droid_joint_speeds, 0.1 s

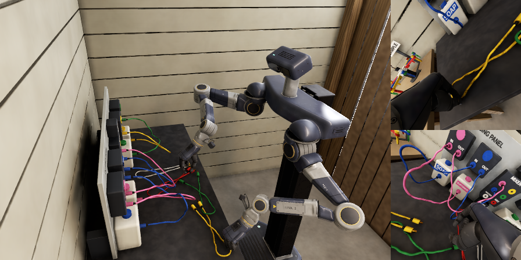R joints 32 91 -100 109 52 -66 83, 481 -46 151, -2 9 -100, 99 12 -1, 8, tips 15 31 124, 15 63 125, 7 44 74, -10 40 66, -21 39 59. L joints 98 63 -121 118 20 -54 47, 385 322 18, -1 11 -99, -100 -7 0, 0, tips 15 -42 125, 17 -52 126, 6 -45 63, -10 -43 56, -22 -42 51. Torso joints 598. Base. Camera 733 996 1014, -23 -83 -51, -97 25 2

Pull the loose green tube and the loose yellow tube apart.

[-0.51, -0.37, -0.37, -0.19, -0.53, -0.02, 0.24, 0.92, 0.000, 0.000, 0.000, 0.000, 0.000, 0.000, 0.000, 0.000, 0.000, 0.000, 0.000, 0.000, 0.000, 0.000, 0.000, 0.02, -0.06, -0.05, -0.06, -0.06, 0.04, -0.01, 1.00, 0.000, 0.000, 0.000, 0.000, 0.000, 0.000, 0.000, 0.000, 0.000, 0.000, 0.000, 0.000, 0.000, 0.000, 0.000, 0.023, 0.000, 0.000, 0.00]
